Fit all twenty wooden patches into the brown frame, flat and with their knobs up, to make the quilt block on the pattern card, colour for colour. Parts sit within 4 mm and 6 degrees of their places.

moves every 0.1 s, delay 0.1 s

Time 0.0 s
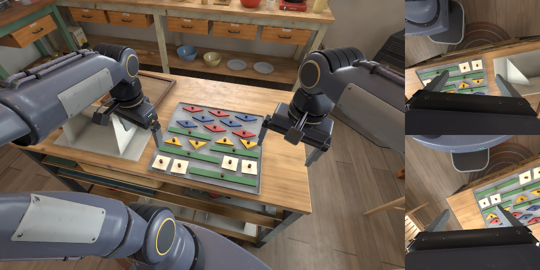C551 R555600318500600500413500550110e575531243 L461608337500600500413500550110e441534263 E530551

hold
R500497500 L500497499
R500491500e500491500 L500491499e500491500
R500483499e500482500 L500483500e500482501
R500477499e500478499 L500477500e500478500
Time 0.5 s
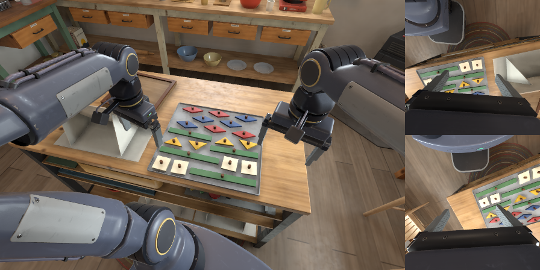C551 R555599318500600500413500550110e575531243 L461607337500600500413500550110e441534262 E530551

R500473499e500479499 L500473500e500479499
R500476500e500480500 L500476500e500480499
R500480500e500480500 L500480499e500480500
R500481500e500480500 L500481499e500480500
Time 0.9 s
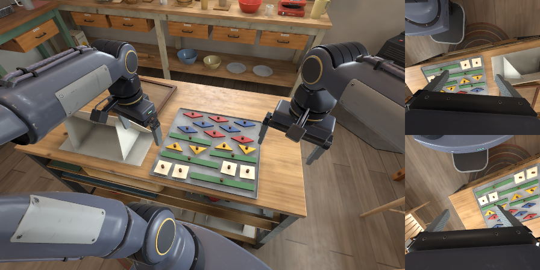C551 R555598318500600500413500550110e575531243 L461606337500600500413500550110e441534262 E530551

R500480499e500480500 L500480500e500480500
R500484499e500480500 L500483500e500480501
R500491499e500484501 L500490499e500484501
R500497500
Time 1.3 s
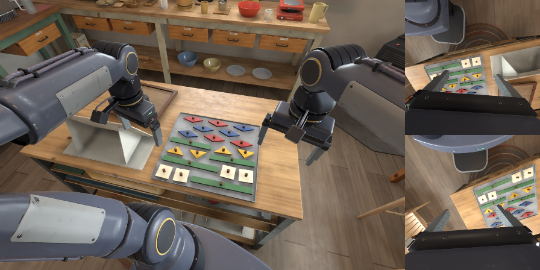C551 R555600318500600500413500550110e575531243 L461607337500600500413500550110e441534263 E530551

L500500500
hold
hold
hold
B499502498
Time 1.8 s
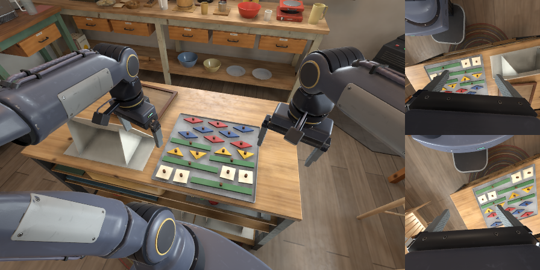C551 R555600318500600500413500550110e575531243 L461608337500600500413500550110e441534263 E530551

B495506492
B490511483
B485518475
B480524467
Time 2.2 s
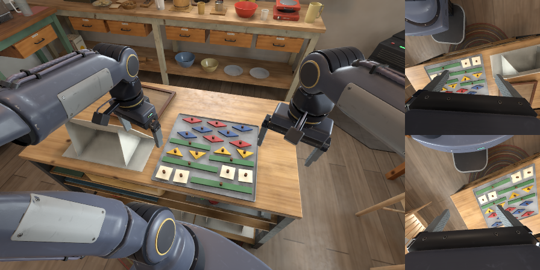C551 R555600318500600500413500550110e573531242 L461607337500600500413500550110e439534263 E530551

B476529459
B473534452
B469539445
B466543441
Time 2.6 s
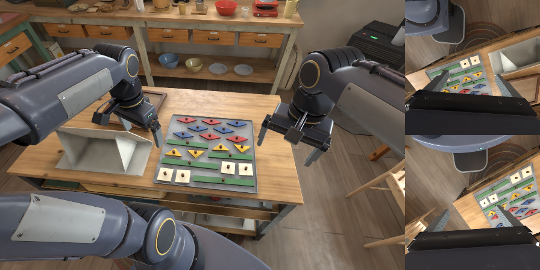C551 R555600318500600500413500550110e572531241 L461607337500600500413500550110e439534264 E530551

B463548434
B461551430
B460552429
B458555424
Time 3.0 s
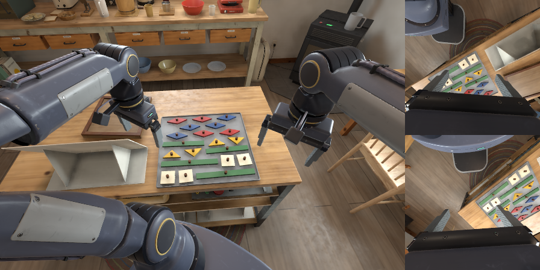C551 R555600318500600500413500550110e571531241 L461607337500600500413500550110e438534264 E530551

B458555423
B457556423
B457557422
B458555425
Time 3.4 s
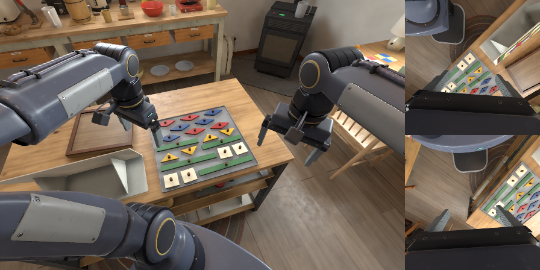C551 R555600318500600500413500550110e571531241 L461607337500600500413500550110e438534264 E530551

B460552428
B461551430
B464548434
B466545438
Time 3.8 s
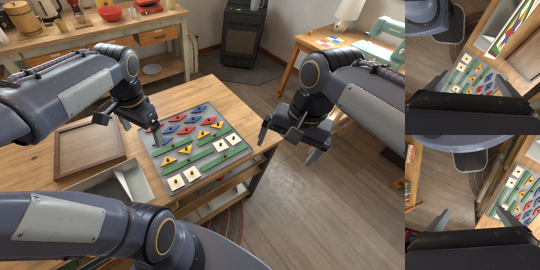C551 R555600318500600500413500550110e575531243 L461607337500600500413500550110e441534263 E530551

B469539446
B472535452
B477528460
B480523466
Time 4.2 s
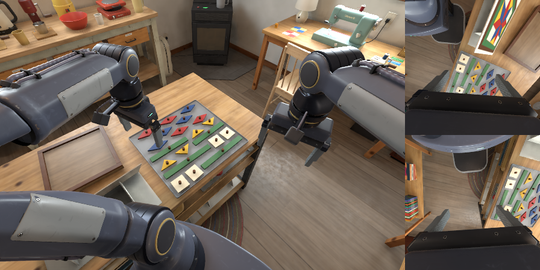C551 R555600318500600500413500550110e574531242 L461607337500600500413500550110e440534264 E530551

B485518475
B490512483
B495506491
hold
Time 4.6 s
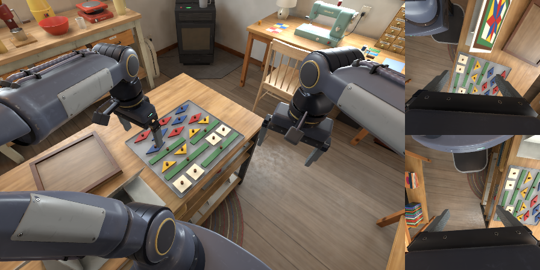C551 R555600318500600500413500550110e575531243 L461608337500600500413500550110e442534263 E530551

hold
hold
hold
hold
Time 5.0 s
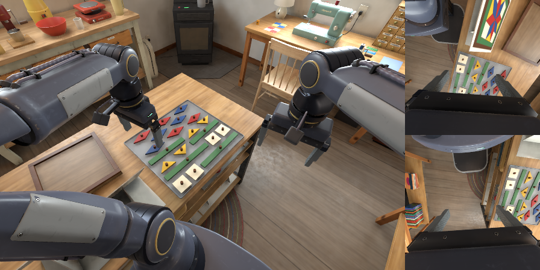C551 R555600318500600500413500550110e575531243 L461607337500600500413500550110e441534263 E530551

E510498
E536494
E568490
E594486
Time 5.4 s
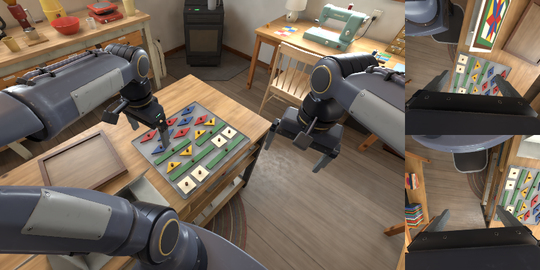C550 R566600311500600500420500560110e576531234 L475608341500600500420500560110e446534270 E538550

E601485
E587487
E556491
hold
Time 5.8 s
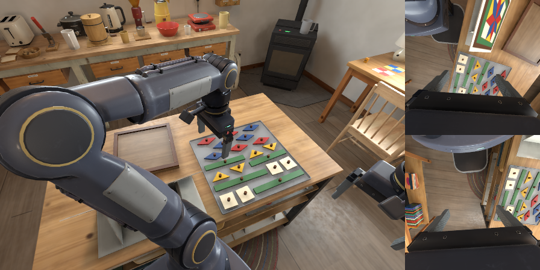C547 R592601281500600500449500586110e572532206 L519609344500600500449500586110e465536288 E560546

hold
hold
hold
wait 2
L512506501501496499460
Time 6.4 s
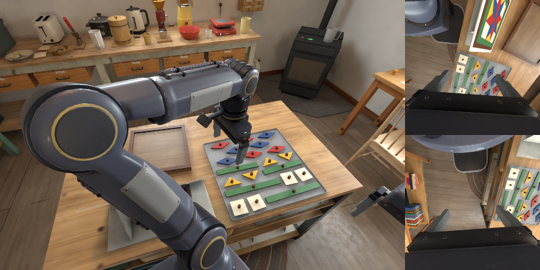C546 R594601278500600500452500588110e571532204 L523609343500600500452500588110e467536290 E562546

L527513503501491497460
L539519505502488496460
L543522505503486496460
L545525505503485496460
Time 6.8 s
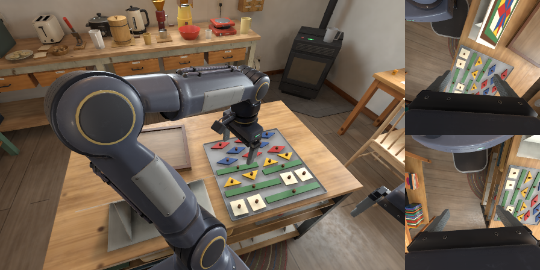C546 R594601278500600500452500588110e571532204 L536616345504600503440500580086e476534299 E562546

L545527506504485496460
L545528506504485496462
L545529505504484496500
L543530505505484496500
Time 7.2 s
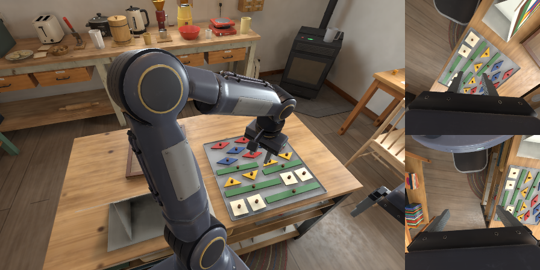C546 R594602278500600500452500588110e571532204 L556628347507599509423499564029e491535313 E562546

L542531506505485496500
L542532506505485496500
L540533506505485496500
L539536505505484497500
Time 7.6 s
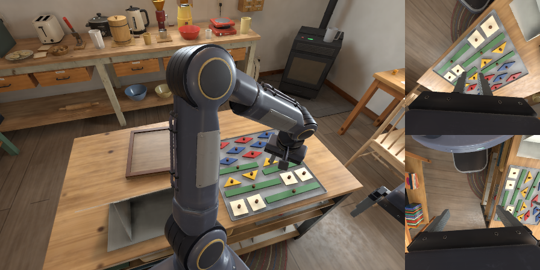C546 R593601278500600500452500588110e571532203 L574642350508598518410499544027e511540323 E562546

L538537506505484497500
L537539506506484498500
L534539505506485498500
L532540505506485498500
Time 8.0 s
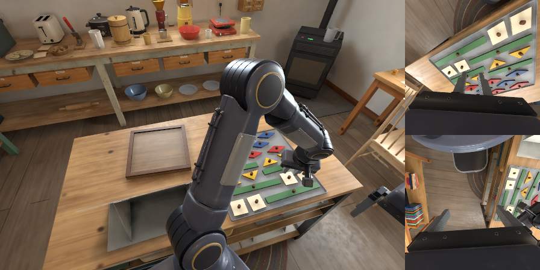C546 R593602278500600500452500588110e571532203 L591659352505596526402499521027e535549326 E562546

L529542505506485498500
L523539505505486499500
L518534504504488499500
L511527502503493499500
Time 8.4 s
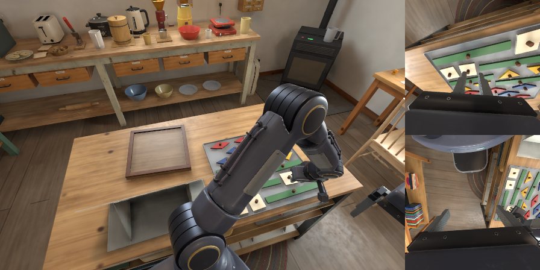C546 R593602278500600500452500588110e571532203 L603677354499594534400500500027e555563323 E562546

L505519501502497499500
L501511501501499500500
hold
hold
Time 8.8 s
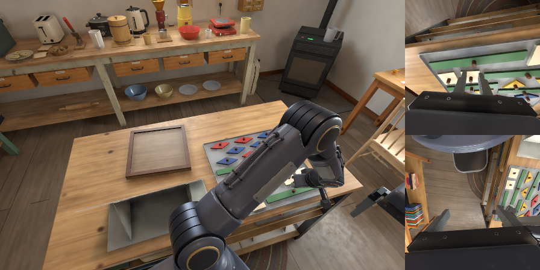C546 R593601278500600500452500588110e571532203 L605684355498593536400500495027e559568322 E562546

L499499500
hold
hold
L499499500
hold
L498499500
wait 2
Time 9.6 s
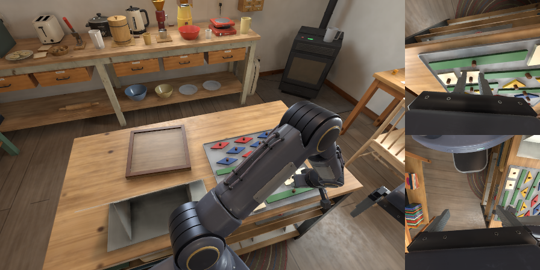C546 R593602278500600500452500588110e571532203 L605684355498593536400500495027e559567322 E562546

hold
L499505497
L498510494
L498513495500501500500e505508501
L498514498
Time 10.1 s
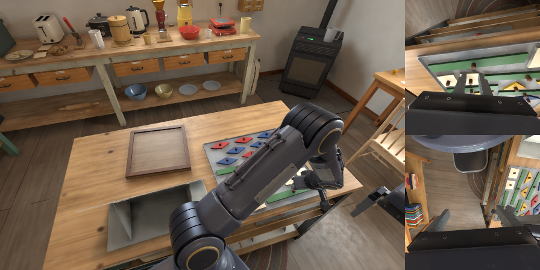C546 R593602278500600500452500588110e571532203 L605687353498593536400500495027e561569322 E562546

L499513500
L500511500
L499507500
hold
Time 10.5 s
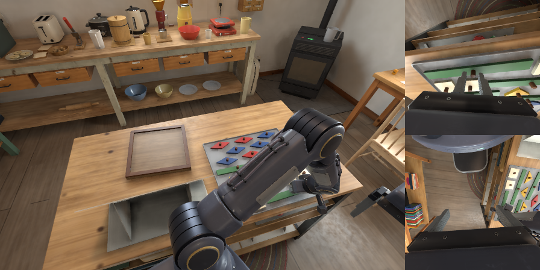C546 R593601278500600500452500588110e571532203 L605692353498593536400500496027e563573322 E562546

hold
L499499499500500500482
hold
hold
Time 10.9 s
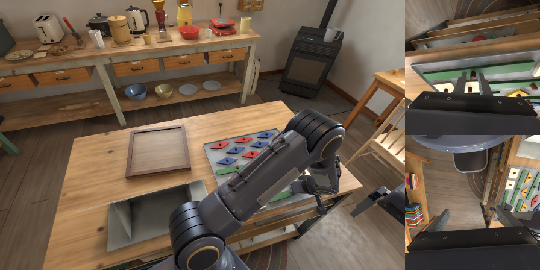C546 R593601278500600500452500588110e571532203 L605692353498593536400500496019e563573322 E562546

hold
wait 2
L499498501
L499489501
L497479501
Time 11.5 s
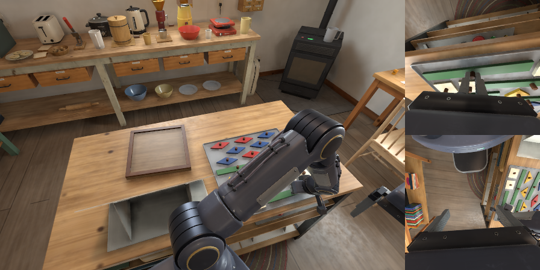C546 R593601278500600500452500588110e571532203 L605691353498593536400500496012e562571322 E562546

L491472506
L483469514
L471477524500501500500
L461485532
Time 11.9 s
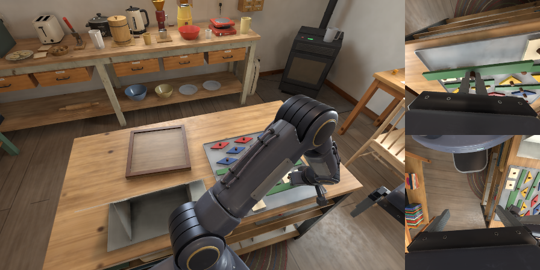C546 R593601278500600500452500588110e571532203 L598679359499593536400500497012e553562324 E562546

L456493535
L455497535500501500500e471492521
L454499534
L454499532
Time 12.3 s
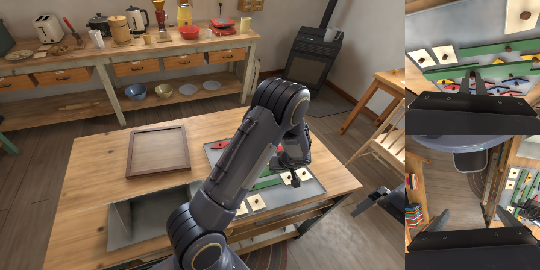C546 R593601278500600500452500588110e571532203 L576677375499593536400500498012e540557332 E562546

L453499533500501500500
L454499532
L453500530
L452500530500501500500
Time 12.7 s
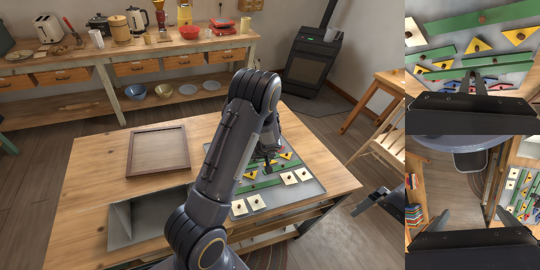C546 R593601278500600500452500588110e571532203 L558677387500593536400500499012e528556338 E562546

L452499529
L451499529500501500500
L450500528
L451499526
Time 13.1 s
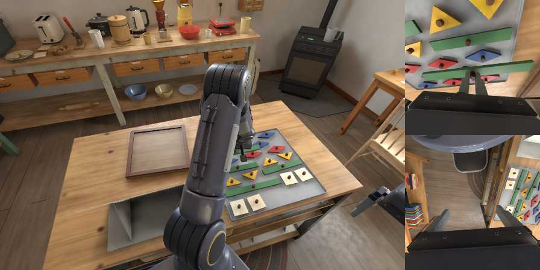C546 R593601278500600500452500588110e571532203 L537677400500593536400500501012e513556344 E562546

L451499525500501500500
L449499525
L449500525500501500500
L450499523
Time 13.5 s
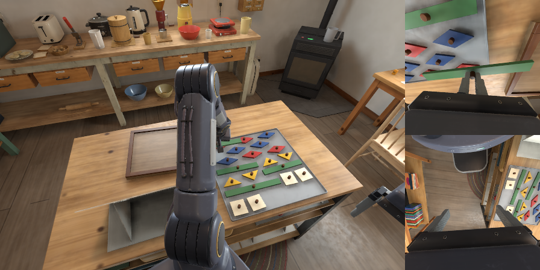C546 R593601278500600500452500588110e571532203 L515677411501594535400500502012e496559348 E562546

L448499522501501500500e455512504
L447499522e455514502
L447500521500501500500e460515500
L447500520e463517499
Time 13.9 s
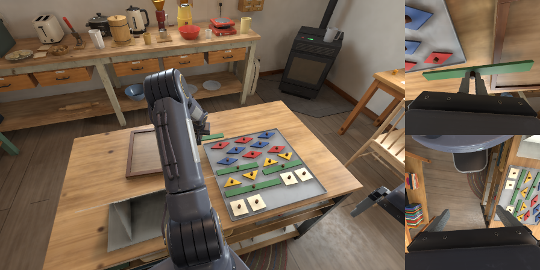C546 R594601278500600500452500588110e571532203 L493677421501593536400500503012e478565349 E562546

L448500519500501500500e465517498
L446499519501501500500e466519498
L447499517501501500500e469520497
L445500516501501500500e471523497
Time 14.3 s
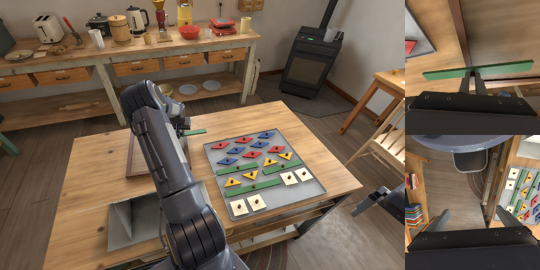C546 R594601278500600500452500588110e572532203 L467677430502593536400500505012e463573348 E562546

L447501515
L449502514500501500500
L456505511
L464509509
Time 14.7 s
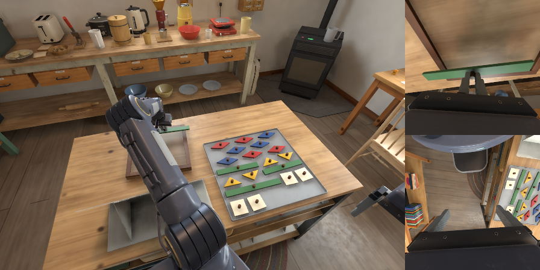C546 R594601278500600500452500588110e572532203 L446679436503594535400500506012e453585347 E562546

L477512506501501500500
L488512502
L495507500
hold
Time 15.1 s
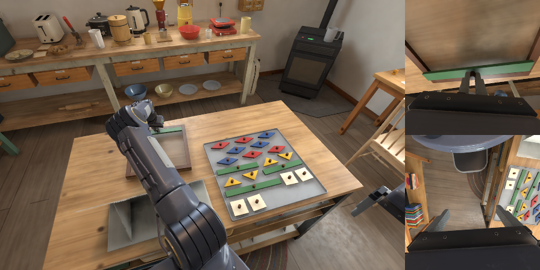C546 R594601278500600500452500588110e572532203 L441684437503593536400500507012e451592348 E562546

L500499499
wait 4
L501499498
hold
hold
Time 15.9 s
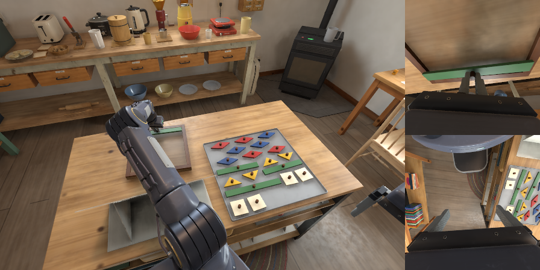C546 R594601278500600500452500588110e572532203 L441684437503593536400500507012e451592348 E562546

hold
L499498504
L498498508
L498498510
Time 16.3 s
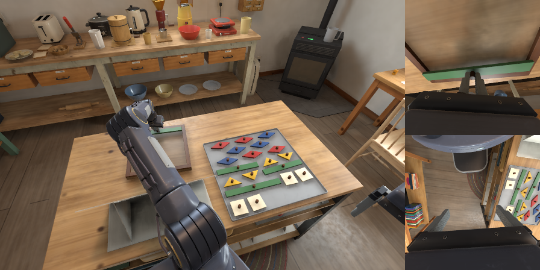C546 R594601278500600500452500588110e572532203 L441683439503593536400500507012e451593349 E562546

L498498509500501500500
L500499505500501499500
L500500502501500498500
L500503500501500498500
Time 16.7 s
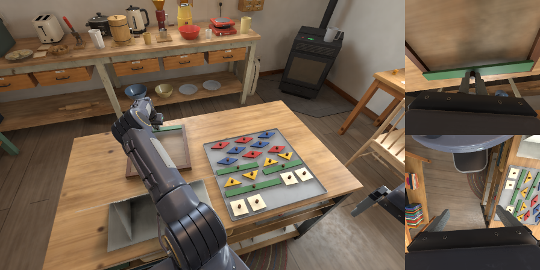C546 R594601278500600500452500588110e572532203 L441684442505593536400502508012e452597350 E562546

L499504499
L499503498500500499500
L498502498
L498502499500500501500
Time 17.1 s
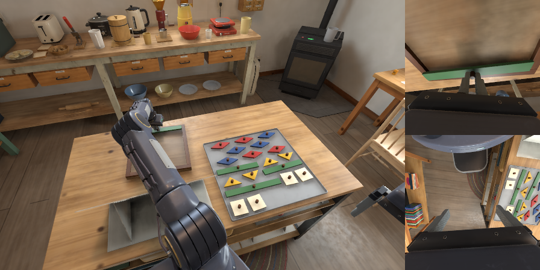C546 R594601278500600500452500588110e572532203 L440685442506593536400503508012e451599350 E562546

L499503499500500502500
L500504500500500502500
L500503501500500502500
L500502501
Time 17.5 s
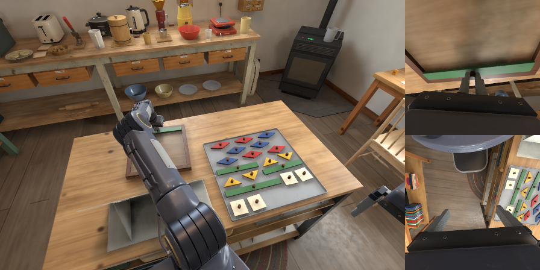C546 R594601278500600500452500588110e572532203 L440687442503593536400501508012e452600351 E562546

L500502500
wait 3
L500500499500500500515
hold
hold
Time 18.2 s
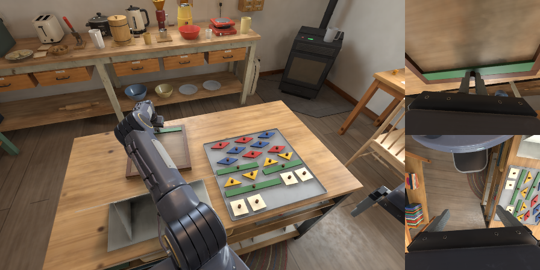C546 R594601278500600500452500588110e572532203 L440688442503593536400500508012e453600352 E562546

hold
hold
hold
L499494499
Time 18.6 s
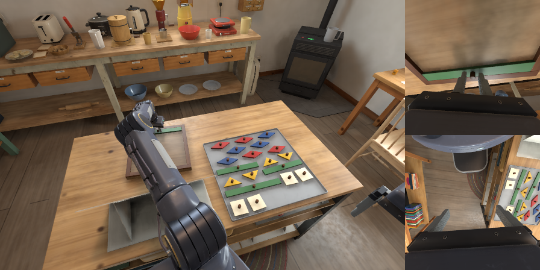C546 R594601278500600500452500588110e572532203 L440688442503593536400500508027e453600352 E562546

L499486499
L505479496499499500500
L516477489498498500500
L527480481497497500500
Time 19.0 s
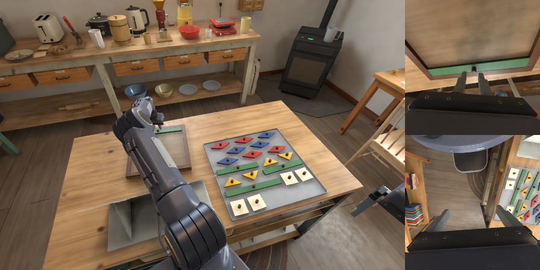C546 R594601278500600500452500588110e572532203 L443681440503594535400500507027e454592350 E562546

L537486472497497501500
L543492468496497500500e514461492
L544496467496496500500e516468494
L545499468496496500500
